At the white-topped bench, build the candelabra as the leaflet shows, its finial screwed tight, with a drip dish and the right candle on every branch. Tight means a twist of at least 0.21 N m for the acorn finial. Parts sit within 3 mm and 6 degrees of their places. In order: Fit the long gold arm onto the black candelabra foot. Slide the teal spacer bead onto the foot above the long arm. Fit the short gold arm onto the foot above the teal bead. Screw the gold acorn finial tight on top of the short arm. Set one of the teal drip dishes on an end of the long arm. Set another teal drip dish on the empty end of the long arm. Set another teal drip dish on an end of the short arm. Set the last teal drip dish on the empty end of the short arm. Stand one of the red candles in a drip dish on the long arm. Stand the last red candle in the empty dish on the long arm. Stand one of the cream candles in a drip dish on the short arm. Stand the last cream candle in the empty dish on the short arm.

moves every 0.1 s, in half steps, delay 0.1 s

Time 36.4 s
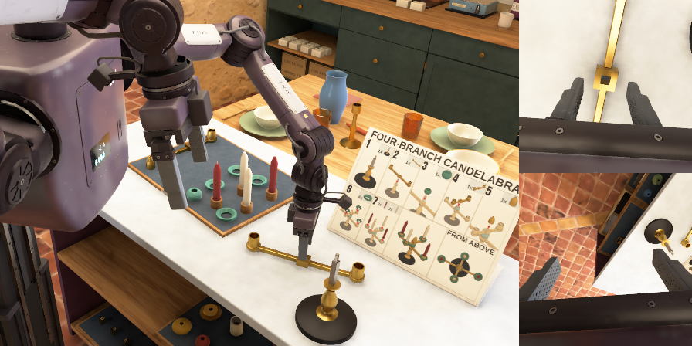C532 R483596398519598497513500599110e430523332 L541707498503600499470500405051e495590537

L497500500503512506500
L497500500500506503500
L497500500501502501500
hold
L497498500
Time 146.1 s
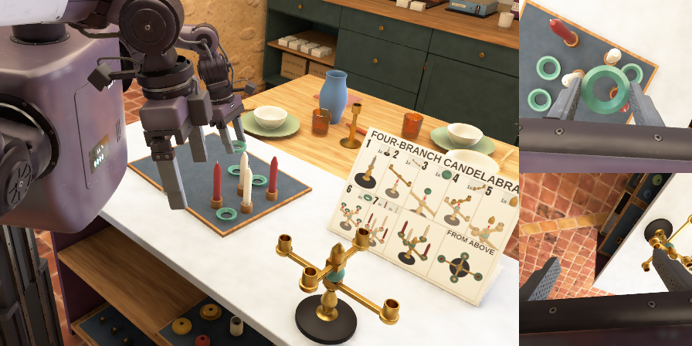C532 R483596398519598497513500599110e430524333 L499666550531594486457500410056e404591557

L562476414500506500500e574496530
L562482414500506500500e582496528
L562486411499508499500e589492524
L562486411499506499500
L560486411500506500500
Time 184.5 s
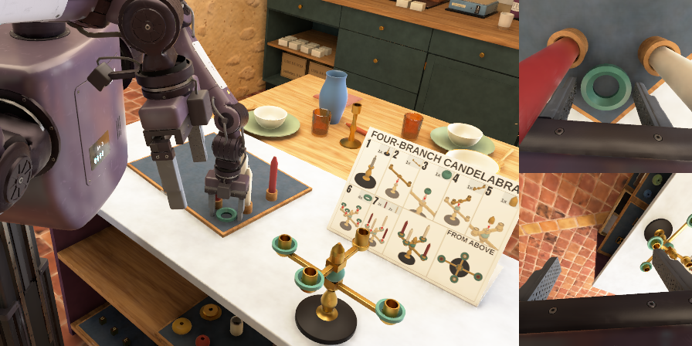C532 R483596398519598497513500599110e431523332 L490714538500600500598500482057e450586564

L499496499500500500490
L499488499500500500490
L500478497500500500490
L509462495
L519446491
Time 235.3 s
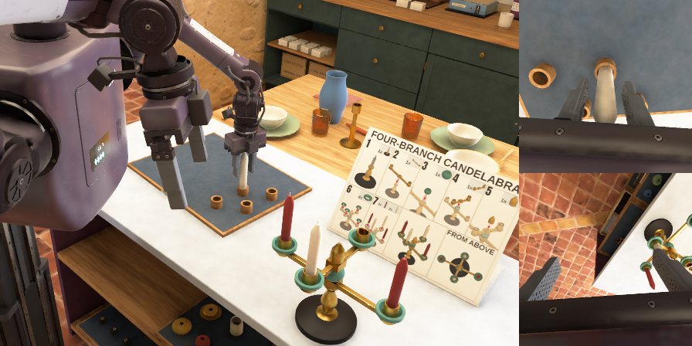C532 R483596398519598497513500599110e431523332 L501697568500600500583500556035e442581565

hold
hold
hold
L499496499
L499490499
L499482499
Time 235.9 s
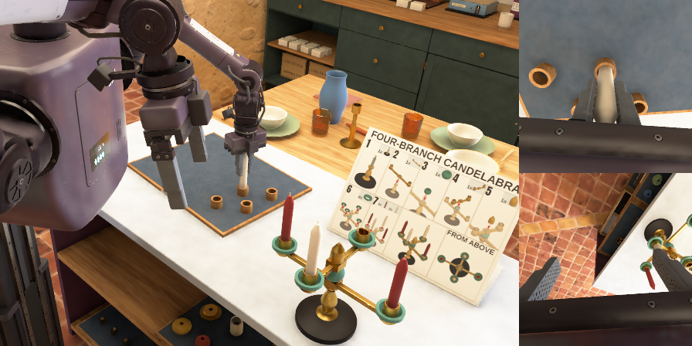C532 R483596398519598497513500599110e431523332 L501696568500600500583500556020e442581565

L496474498
L497466497
L497464497
L500466494
L508470479
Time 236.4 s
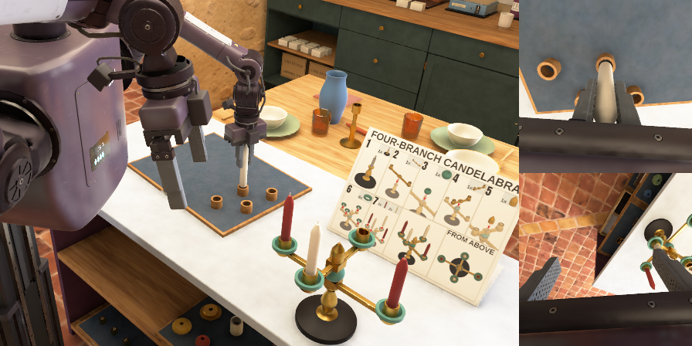C532 R483596398519598497513500599110e431523332 L501689568500600500583500556020e439579565

L519472461
L534474439
L550474425
L559478419
L562482417
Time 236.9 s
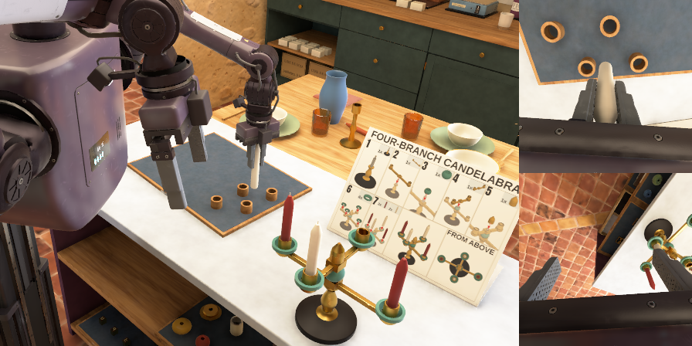C532 R483596398519598497513500599110e431523332 L510681553500600500583500556020e443580564

L563484418
L563484421
L562480419e579516477
L561476418
L559470416
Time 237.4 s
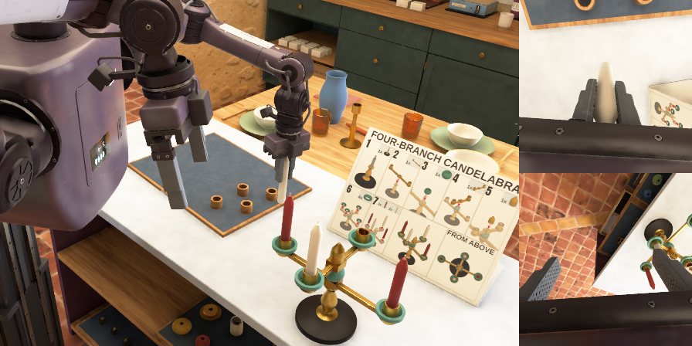C532 R483596398519598497513500599110e431523332 L529677531500600500583500556020e462587560

L555468418e580500460
L553460419e579480456
L552454420e573466453
Re506498503 L546452420e571458447
L546448420e565452441
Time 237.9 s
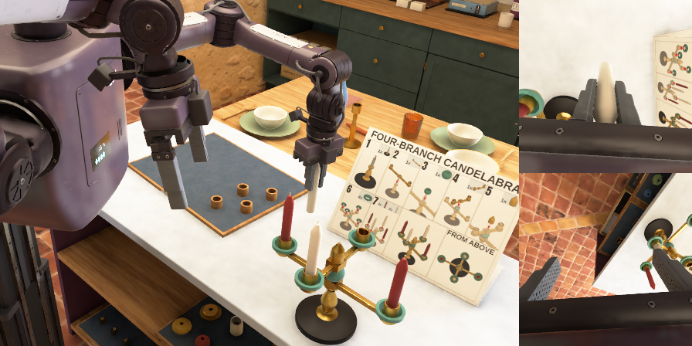C532 R483596398519598497513500599110e431523332 L546665506500600500583500556020e487581546

L545446421e560442435
L543444423e553438430
L542442421e548436422
L539444421e542440416
L539448421e534442410
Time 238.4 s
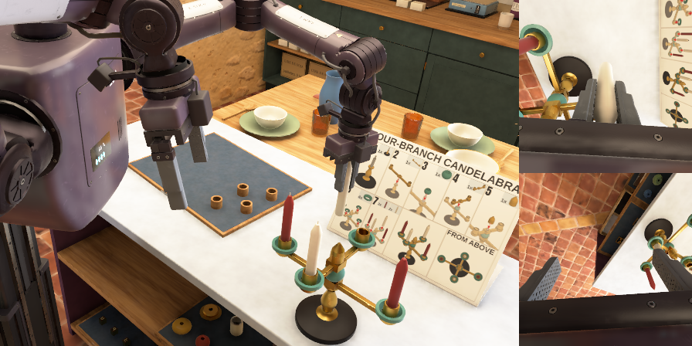C532 R483596398519598497513500599110e431523332 L558650484500600500583500556020e500564526

L536456424e529448407
L527468438e521470425
L518484454e517492447
L508498474
L501504486
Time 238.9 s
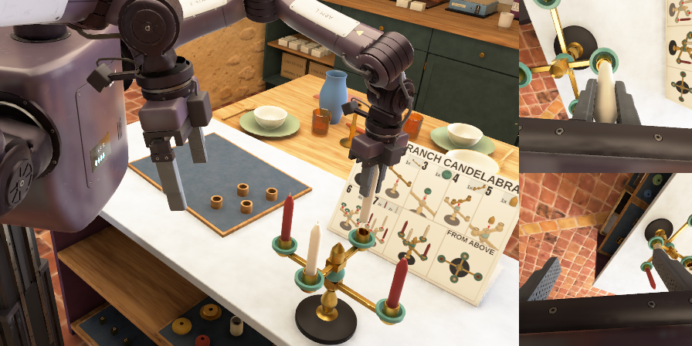C532 R483596397519598497513500599110e431523332 L566643469500600500583500556020e505557510

hold
L497500500
hold
hold
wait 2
L497498503
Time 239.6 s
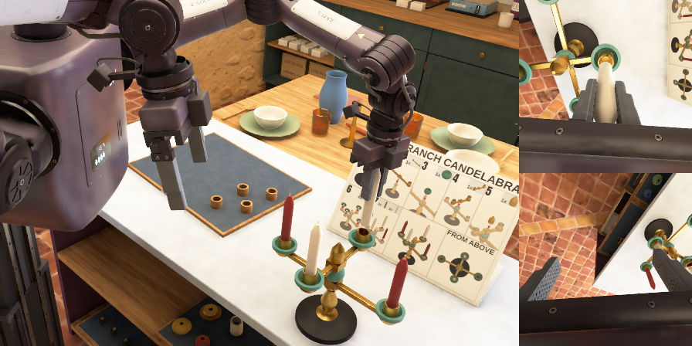C532 R483596398519598497513500599110e431523332 L566644468500600500583500556020e505557509

hold
hold
L496498501
hold
hold
L497502500
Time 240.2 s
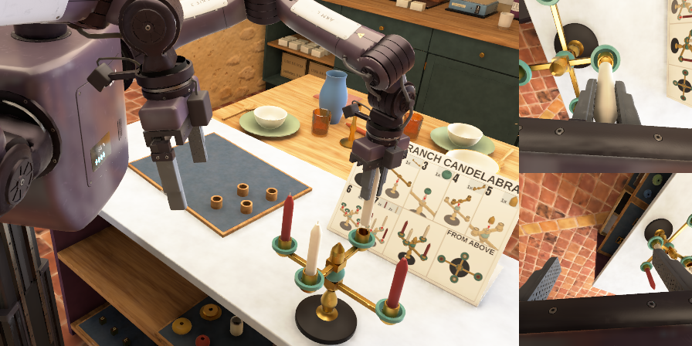C532 R483596398519598497513500599110e431523332 L566644468500600500583500556020e505557509

L497506500
L497508500
L496508501
L496508501
L497510500
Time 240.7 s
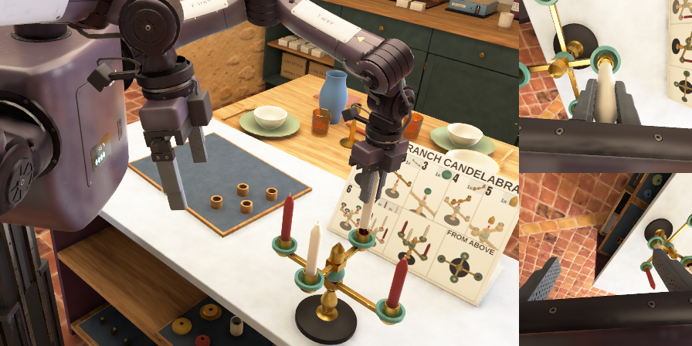C532 R483596398519598497513500599110e431523332 L566647468500600500583500556020e506559510

L497510500
L497508500
L497508500
L496508501
L496508501
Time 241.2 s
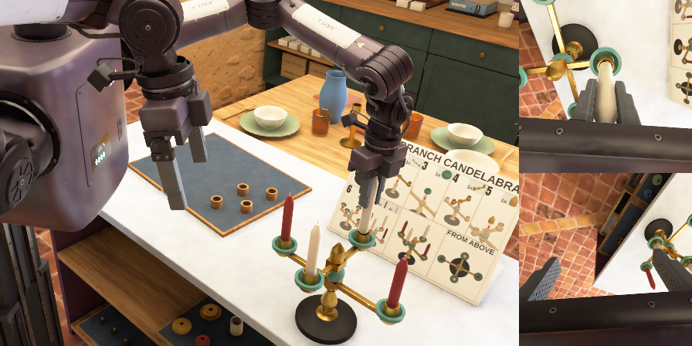C532 R483596398519598497513500599110e431523332 L566650468500600500583500556020e506560510

L497508500
L499508501
L497510503
L496510501
L497508500
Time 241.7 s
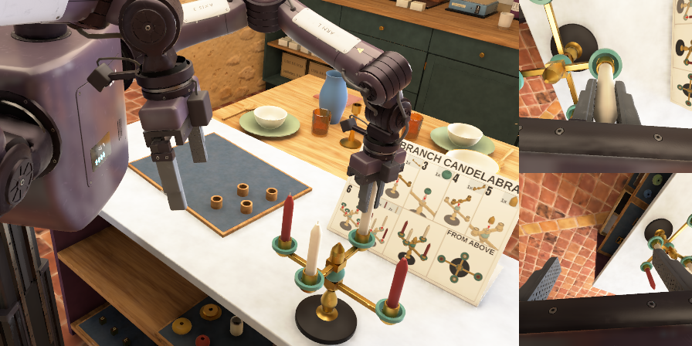C532 R483596398519598497513500599110e431523332 L566653468500600500583500556020e507562510

L497508500
L496508501
L496508501
L496508501
L497508500
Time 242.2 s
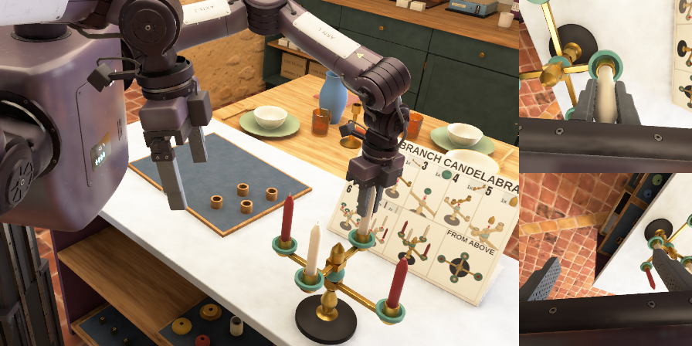C532 R483596398519598497513500599110e431523332 L566656468500600500583500556020e507563510

L497506500
hold
hold
hold
L496498501500500500513
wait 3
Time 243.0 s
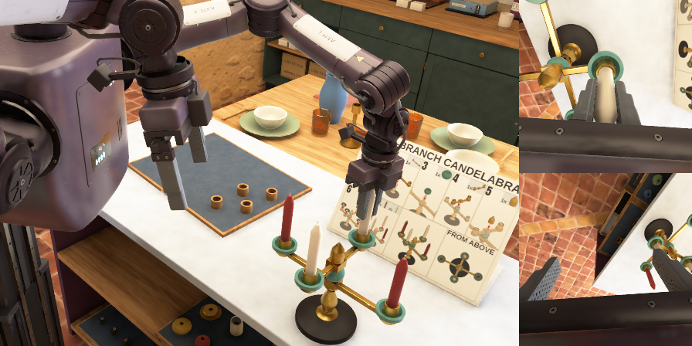C532 R483596398519598497513500599110e431523332 L566657468500600500583500556020e507564510

hold
hold
L499494501
L499484501
L500470497
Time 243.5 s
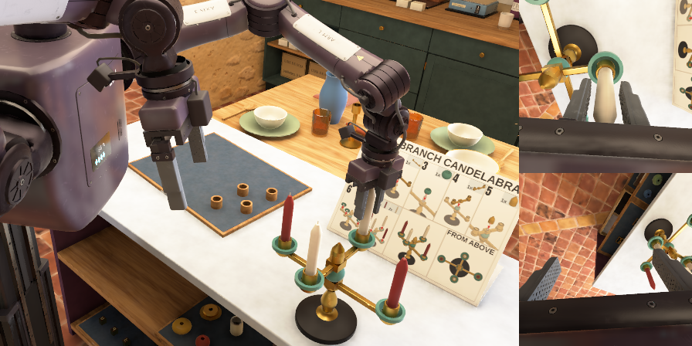C532 R483596398519598497513500599110e431523332 L566656468500600500583500556033e507564510

L503462492
L508446482
L511424474e499464455
L504422466500500500537e495456450
L490438463e492460459
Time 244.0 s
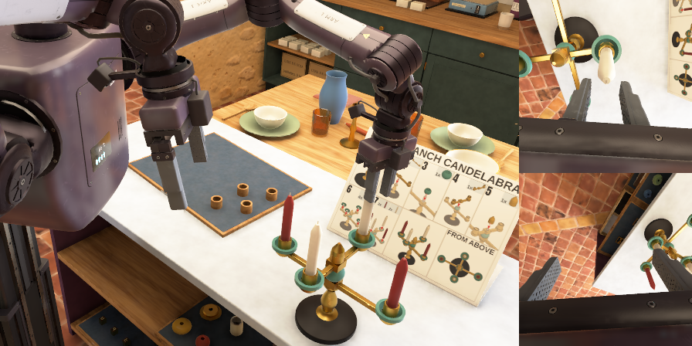C532 R483596398519598497513500599110e431523332 L568639463500600500583500556033e506555503

L473462465e490468477
L455486471
L436494486
L423490508e478478547
L414486524500500500500e466468558
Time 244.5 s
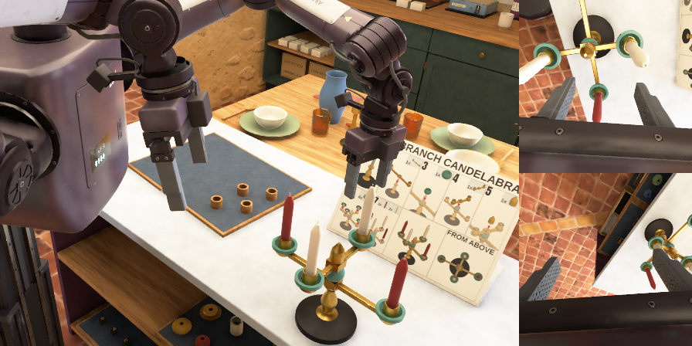C532 R483596397519598498513500599110e431523332 L555633457500600500583500556070e501547508

L409484534e463476566
L417488527e470490557
L434496511e483500535
L456502499e492502515
L473504494
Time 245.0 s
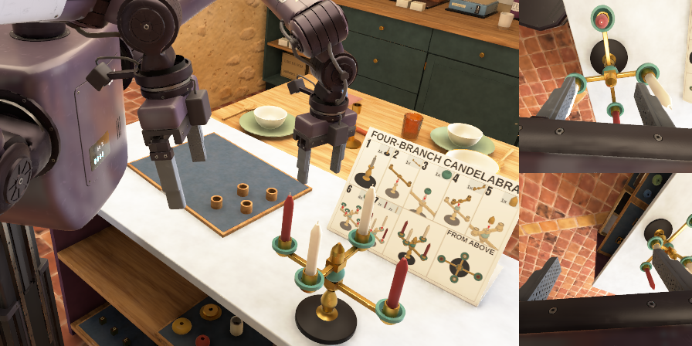C532 R483596398519598497513500599110e431523332 L535631462501600500583500556070e493544521

L486502494
hold
L494498500
hold
hold
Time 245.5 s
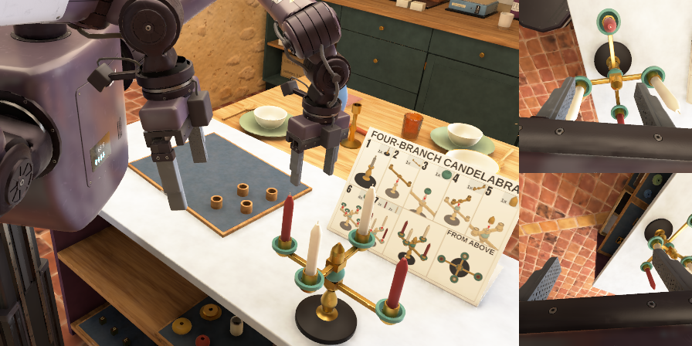C532 R483596398519598497513500599110e431523332 L534631462500600500583500556070e493544522

hold
hold
hold
hold
hold
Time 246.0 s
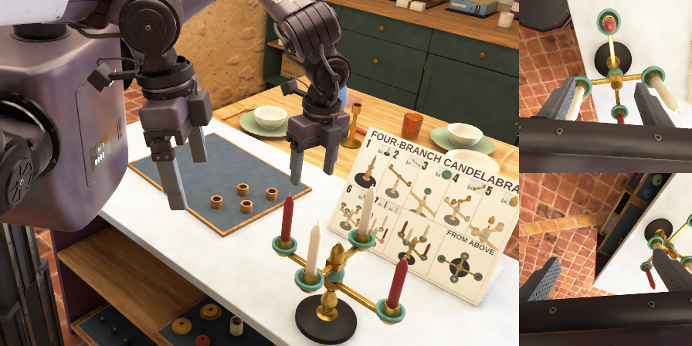C532 R483596398519598497513500599110e431523332 L534631461500600500583500556070e493544522

hold
hold
hold
hold
hold
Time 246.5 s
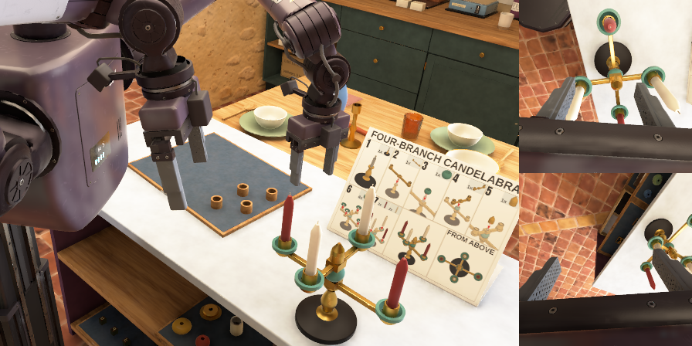C532 R483596398519598497513500599110e431523332 L534631462500600500583500556070e493544522

done
